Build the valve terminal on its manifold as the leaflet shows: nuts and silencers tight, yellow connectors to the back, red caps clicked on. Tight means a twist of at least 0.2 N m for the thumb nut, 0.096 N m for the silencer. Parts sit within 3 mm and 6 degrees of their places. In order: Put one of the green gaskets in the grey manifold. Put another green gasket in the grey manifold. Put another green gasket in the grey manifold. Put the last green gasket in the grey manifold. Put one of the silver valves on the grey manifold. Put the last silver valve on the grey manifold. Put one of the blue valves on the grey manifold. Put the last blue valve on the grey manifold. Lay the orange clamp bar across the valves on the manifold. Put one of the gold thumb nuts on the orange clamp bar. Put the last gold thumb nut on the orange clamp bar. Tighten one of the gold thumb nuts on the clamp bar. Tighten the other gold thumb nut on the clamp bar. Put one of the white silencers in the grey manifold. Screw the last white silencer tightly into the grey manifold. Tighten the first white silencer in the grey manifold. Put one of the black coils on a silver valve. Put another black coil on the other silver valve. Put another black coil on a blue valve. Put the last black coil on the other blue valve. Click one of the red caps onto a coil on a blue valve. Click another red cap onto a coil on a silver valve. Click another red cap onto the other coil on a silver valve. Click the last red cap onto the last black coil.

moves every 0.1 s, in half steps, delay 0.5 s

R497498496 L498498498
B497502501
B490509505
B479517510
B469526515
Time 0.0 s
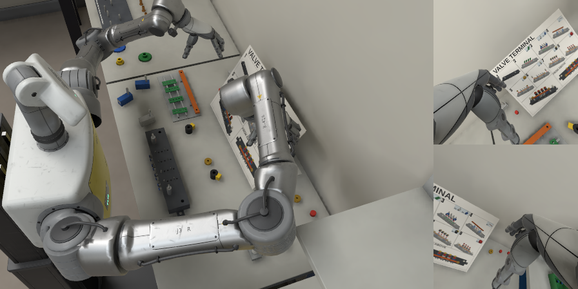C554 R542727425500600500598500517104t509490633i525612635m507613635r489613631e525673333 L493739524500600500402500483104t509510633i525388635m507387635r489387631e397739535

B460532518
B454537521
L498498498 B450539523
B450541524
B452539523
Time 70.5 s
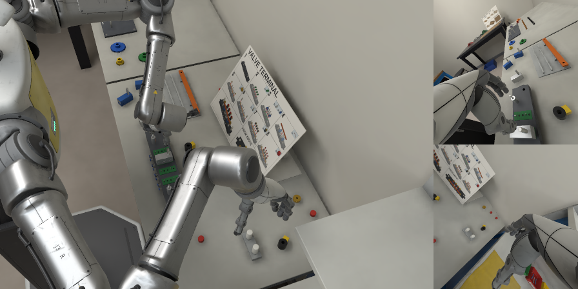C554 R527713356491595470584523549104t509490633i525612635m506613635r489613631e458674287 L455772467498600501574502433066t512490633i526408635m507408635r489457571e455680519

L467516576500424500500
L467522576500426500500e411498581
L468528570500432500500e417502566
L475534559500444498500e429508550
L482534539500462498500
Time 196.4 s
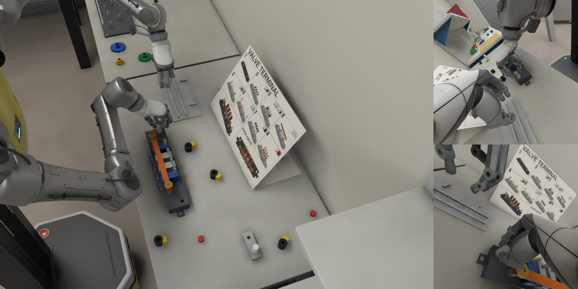C554 R453788486500600500599500515012t516535634i526562635m507566635r489546560e436745393 L455770525500600501469500595036t514475634i526423635m507423635r489457571e376675564

R497486496t499494500i500510500m500507500r500498505
R503474493i500511499r500497507
R510456484i499506500m499502500r500498507
R521444464i499501500r500499506
R537444442500498500500r500500504
R552452421e544490432
R561464410500496500500e546488418
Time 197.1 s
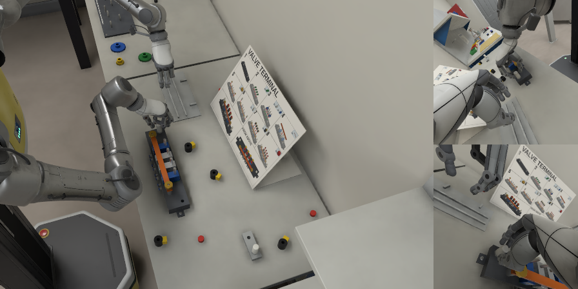C554 R453786486500600500599500515024t515530634i526570635m507572635r489545563e436745393 L455770525500600501469500595036t514475634i526423635m507423635r489457571e376675564

R562474405500496500500e539488411
R562482405500496500500e532488408
R562488403498496500500e528486407
R562492403e521482404
R564494403500496500500e517478404
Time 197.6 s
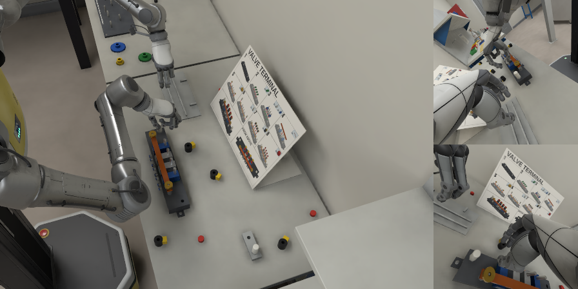C554 R462774473500600500599500516028t515529634i525573635m506572635r489543571e443744384 L455770525500600500469500595036t514475634i526423635m507423635r489457571e376675564

R564496403e511476403
R564500403500496500500e508474406
R564500403500496498500e504470408
R562504403500496500500e498470411
R562504403500496500500e495468416
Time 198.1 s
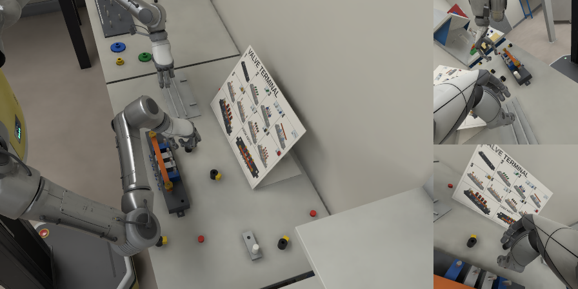C554 R479770448500600500598500520028t515529634i525573635m506572635r489543571e451740359 L455769525500600500469500595036t514475634i526423635m507423635r489457571e376675564

R564506403e492464420
R564508405500496498500e490464425
R562510405e489464431
R562512403500496500500
R564512405502496500500
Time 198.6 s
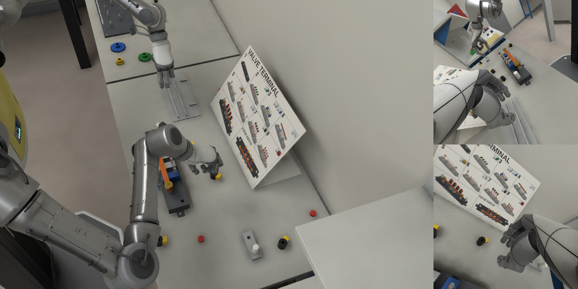C554 R498771422500600500597500524028t515529634i525573635m506572635r489543571e452732329 L455770525500600501469500595036t514475634i526423635m507423635r489457571e376675564

R562516405
R560518406500498498500
R560522406500496498500e495468466
R557526412
R549528426500498500500
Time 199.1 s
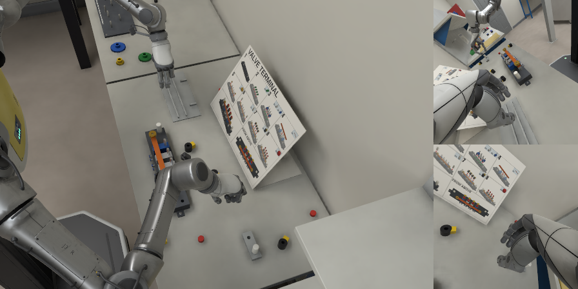C554 R515774398500600500596500528028t515529634i525573635m506572635r489543571e449722311 L455770525500600501469500595036t514475634i526423635m507423635r489457571e376675564

R534528446500498500500
R519526469
R506520485
R499508496500500498500
hold
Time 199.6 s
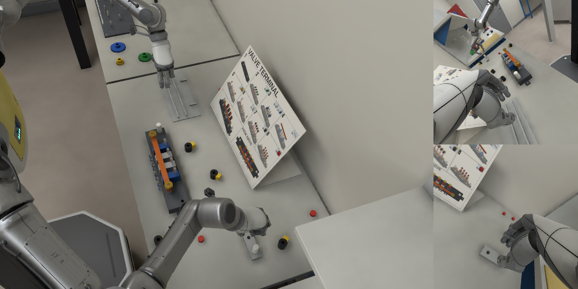C554 R530780377500600500595500530028t515529634i525573635m506572635r489543571e447716303 L455769525500600501469499595036t514475634i526423635m507423635r489457571e376675564

R498498500
hold
hold
hold
R496498503
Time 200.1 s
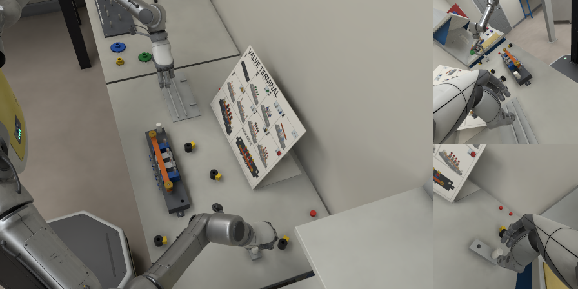C554 R534785371500600500595500532028t515529634i525573635m506572635r489543571e447716302 L455770525500600501469499595036t514475634i526423635m507423635r489457571e376675564

hold
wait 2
R498506500
R496516503
R496524501
R498526500
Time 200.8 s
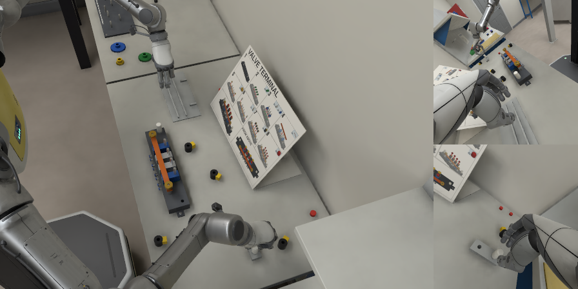C554 R534785371500600500595500531028t515529634i525573635m506572635r489543571e447716302 L455770525500600501469499595036t514475634i526423635m507423635r489457571e376675564

R498520498
R498514498
R498506500
hold
hold
hold
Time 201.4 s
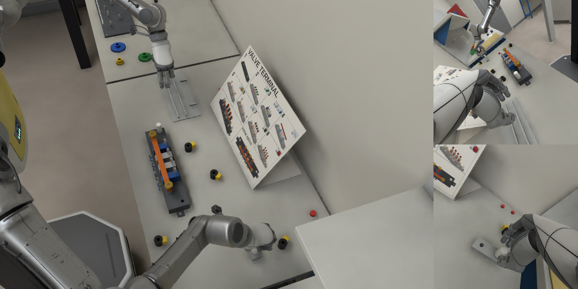C554 R534790371500600500595500531028t515529634i525573635m506572635r489543571e446720304 L455770525500600501469499595036t514475634i526423635m507423635r489457571e376675564

Rt500502500i500498500m500497500
Rt501504500i500496500m500495500
hold
Rt500503500i500496500m500495500
Rt500503500i500496500m500495500
Ri500496500m500495500
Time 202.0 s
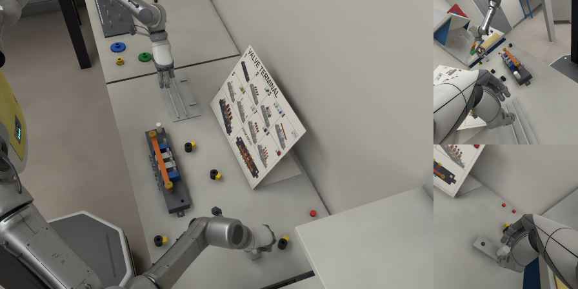C554 R534792372500600500595500531028t515529634i525573635m506572635r489543571e446720305 L455770525500600501469499595036t514475634i526423635m507423635r489457571e376675564

Rt500503501i500496501m501500500
Rt500498500i500496500
Ri500495500
Ri500494500
Ri500495500
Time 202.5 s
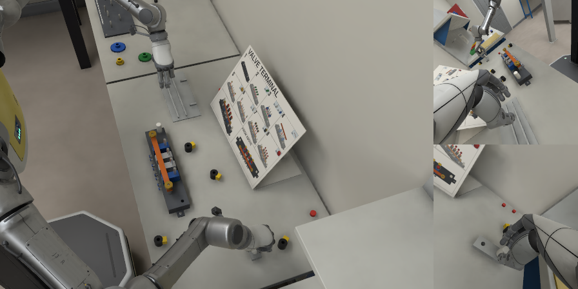C554 R534792371500600500595500531016t516533634i525566635m506565636r489543571e446720305 L455770525500600501469499595036t514475634i526423635m507423635r489457571e376675564

Rt500501500m499499500
Rt501506499i499498499m499497499r500500499
Rt501509498i499498498m499496498r500500497
Rt501507498i499497498
R498496498t500507498i499496498r500500497
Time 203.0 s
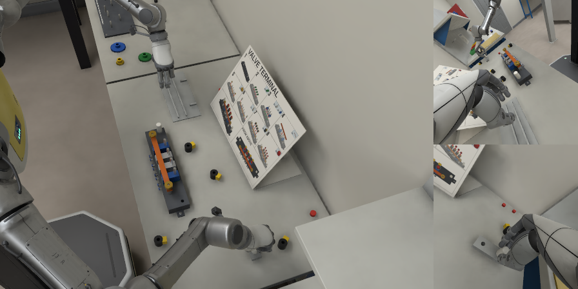C554 R534792371500600500595500531015t515531634i526559636m507565636r489543571e446720305 L455770525500600501469499595036t514475634i526423635m507423635r489457571e376675564

R498492498t500508498i499495498m500496498r500500497
R498490498t500509498r500500497
R498488500t500509498r500501497
R498486500t500509498r500501497
R498486500t500509498m500495499r500501497
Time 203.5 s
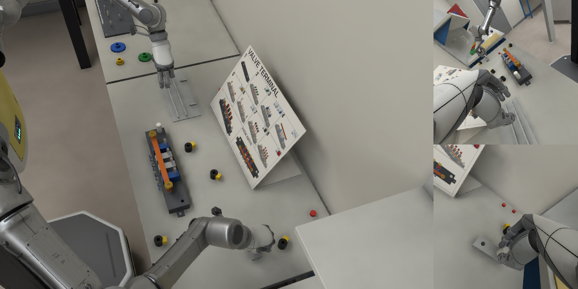C554 R534792371500600500595500531011t516534634i525558635m506564635r489543568e446720304 L455770525500600501469499595036t514475634i526423635m507423635r489457571e376675564

R498490500t500509498r500501497
Rt500509497m500495498
Rt499509498r500501499
Rt499509498r500501499
Rt499509498
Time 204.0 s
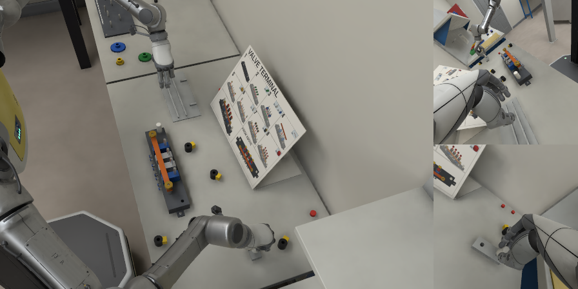C554 R534789371500600500595500531010t516535634i526558635m506564635r489545563e446719304 L455770525500600501469499595036t514475634i526423635m507423635r489457571e376675564

Rt499509497
R496488501500498500500t499509497
R492474503500496500500t499509497
R476460516500486500500t499509498
R451452536500468500500t499509498
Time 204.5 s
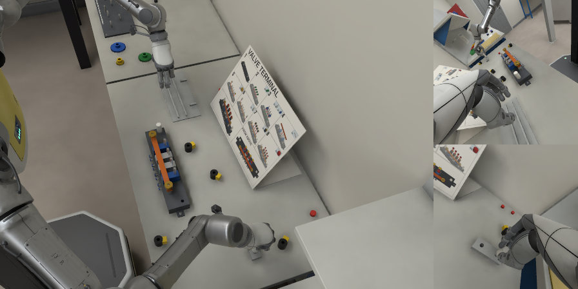C554 R534789372500600500595500531010t516535634i526558635m506564635r489546560e446719304 L455770525500600501469499595036t514475634i526423635m507423635r489457571e376675564

R429452554498454502500t499510497m500494498
R415462564496444503500t499511496i499495498m500494497e514452484
R407476567496440503500t499513496i499494498m500493497e517456491
R406484569498438502500t499513496m500492497e518464499
R404492570498438502500t499514496i498494498e522474509
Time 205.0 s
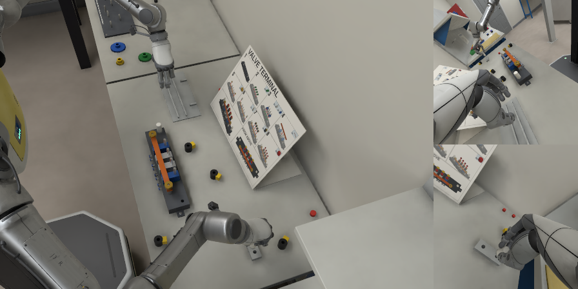C554 R530783374500600500592500538010t516535634i526558635m506564635r489546560e446716302 L455770525500600501469499595036t514475634i526423635m507423635r489457571e376675564

R404496572498438502500t499514496e527478516
R404502572498438502500t499513496m499492496
R404508572496438501500t499513496
R407516567496440501500t499513496
R413522562498444500500t499513496
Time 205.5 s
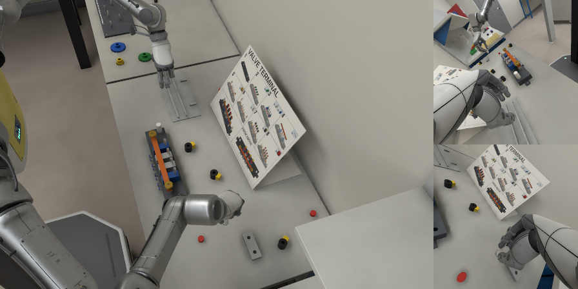C554 R508776390501600497562502578009t516535634i526557635m507564635r489546560e448706297 L455769525500600501469500595036t514475634i526423635m507423635r489457571e376675564

R431528551500456502500t498513496
R455532533500470502500t498513496
R476528516500484502500t498513496
R489518506500494500500t498511497i499495499m500493497
R496508499t497508498i499496499m500494498
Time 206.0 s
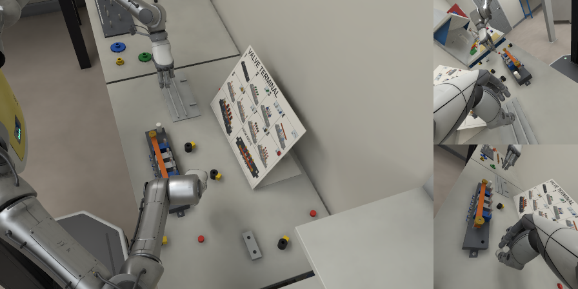C554 R485778407504600494513505599009t516535634i525558635m506563635r489546560e455703303 L455770525500600501469499595036t514475634i526423635m507423635r489457571e376675564

R498506498t497509498
Rt497509497
Rt497510497i500497499
Rt497510497
Rt497510497
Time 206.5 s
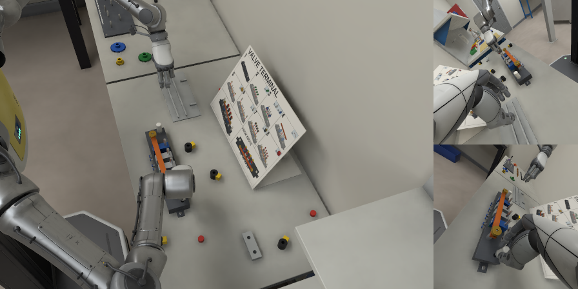C554 R476785414505600495494506600009t516535634i525558635m506563635r489546560e458707310 L455770525500600501469500595036t514475634i526423635m507423635r489457571e376675564

Rt497509497
Rt497509497m500494497
Rt497509497
R497500496t497509497
Rt497509497
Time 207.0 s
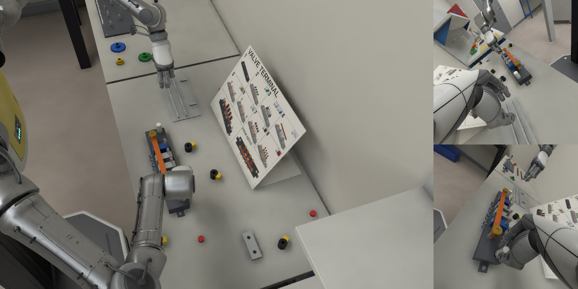C554 R476786414505600495494506600010t516535634i526557635m506563635r489546560e458707310 L455770525500600501469500595036t514475634i526423635m507423635r489457571e376675564

Rt496509498
R498498498t496509498
Rt496510498
Rt496510497
R500500498500500502500t496510497
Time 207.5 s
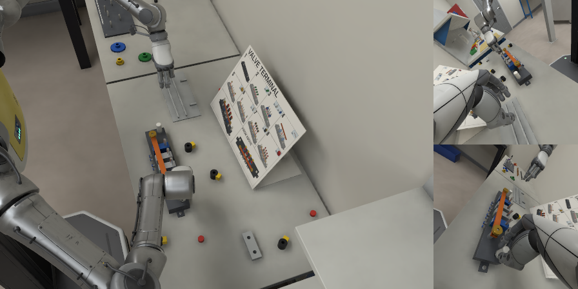C554 R476786414505600495494506600010t516534634i526557635m506563635r489546560e458707310 L455770525500600501469500595036t514475634i526423635m507423635r489457571e376675564

R500500500503500504500t496510497
R500500500503500506500t496509497
R500500500503500506500t496509497
R498502498t496509497
R498504498t496509497
